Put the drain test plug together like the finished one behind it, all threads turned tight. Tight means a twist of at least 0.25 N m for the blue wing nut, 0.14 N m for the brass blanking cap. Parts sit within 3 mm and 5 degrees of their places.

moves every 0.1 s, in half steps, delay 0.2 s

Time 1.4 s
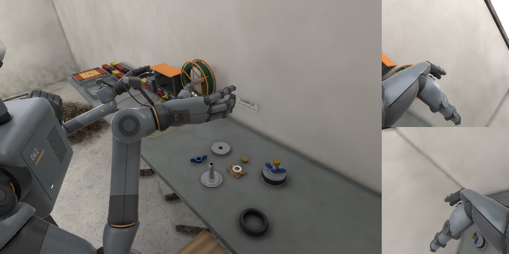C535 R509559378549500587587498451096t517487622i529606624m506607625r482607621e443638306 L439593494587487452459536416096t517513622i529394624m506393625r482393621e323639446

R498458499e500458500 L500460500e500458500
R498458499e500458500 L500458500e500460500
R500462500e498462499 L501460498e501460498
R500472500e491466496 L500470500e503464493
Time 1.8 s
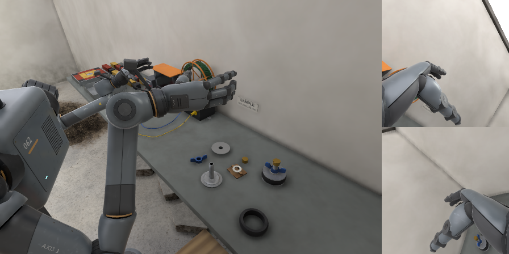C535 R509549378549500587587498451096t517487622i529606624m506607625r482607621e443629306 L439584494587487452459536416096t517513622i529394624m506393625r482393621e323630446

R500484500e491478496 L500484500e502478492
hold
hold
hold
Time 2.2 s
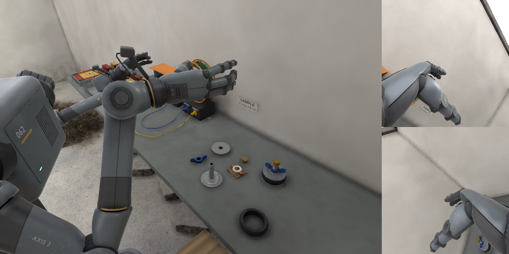C535 R509544378549500587587498451096t517487622i529606624m506607625r482607621e442622306 L439579494587487452459536416096t517513622i529394623m506393625r482393621e323623445

hold
hold
B504500502
B516500508
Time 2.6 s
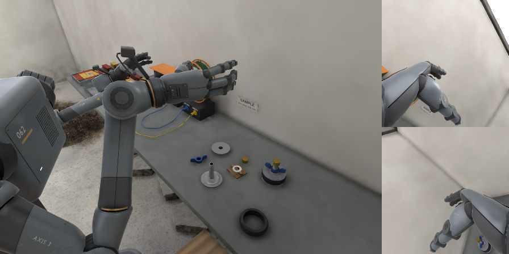C535 R509544378549500587587498451096t517487622i529606624m506607625r482607621e442622306 L439579494587487452459536416096t517513622i529394623m506393625r482393621e323623445

B532500516
B545501522
L515506505 B551501525
R513506506 L509504504 B549501523
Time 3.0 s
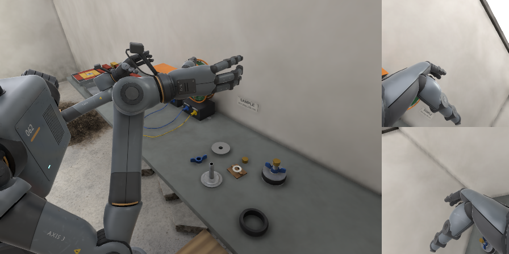C535 R515543383547499588588498453096t517487622i529606624m506607625r482607621e450622309 L443578498588486455462536415096t517513622i529394624m506393625r482393621e328623446

B539501518
L488496497 B522500511
hold
hold
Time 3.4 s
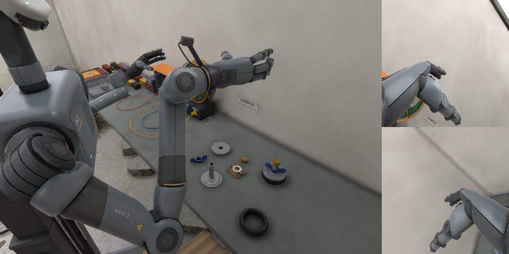C535 R537545399541500591591499459096t517487622i529606623m506607625r482607621e473622319 L456579508591487461467536413096t517513622i529394623m506393625r482393621e342623447

hold
hold
L510502503
hold
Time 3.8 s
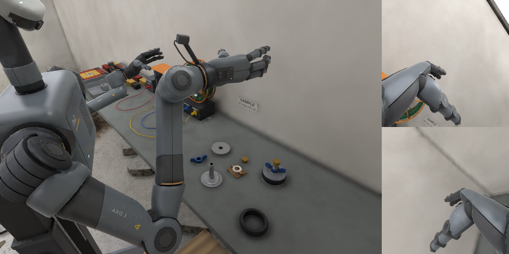C535 R533544398541499591591498459096t517487622i529606624m506607625r482607621e475622320 L453578507591486461468536413096t517513622i529394623m506393625r482393621e343623448

R498498499
hold
hold
hold
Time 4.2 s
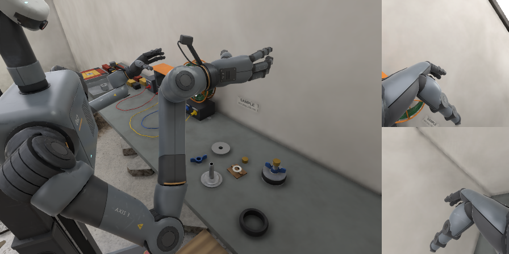C535 R535544398541500591591498459096t517487622i529606623m506607625r482607621e475622320 L455579508591487461467536413096t517513622i529394623m506393625r482393621e344623448

hold
Rr501494501
Rr503467498
Rr505439475
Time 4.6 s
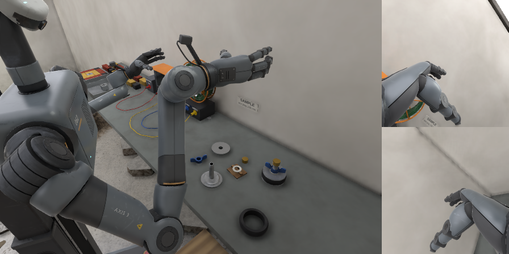C535 R535544398541500591591498459096t517487622i529606623m506607625r482607621e475622320 L455579508591487461467536413096t517513622i529394623m506393625r482393621e344623448

Rr504446454
Rr502472452
Rr500493471
hold
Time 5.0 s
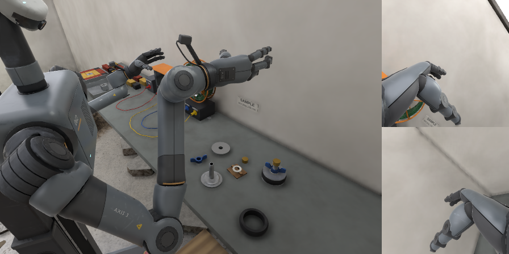C535 R535544398541500591591498459096t517487622i529606624m506607625r487542586e475622320 L454578508591487461467536413096t517513622i529394623m506393625r482393621e344623448

Rr500500496
R500510496497498501500r500500498 L506508496501502503500
R503530488492494503500 L518524491503506512500
R509554478487490505500 L535542483508512524500
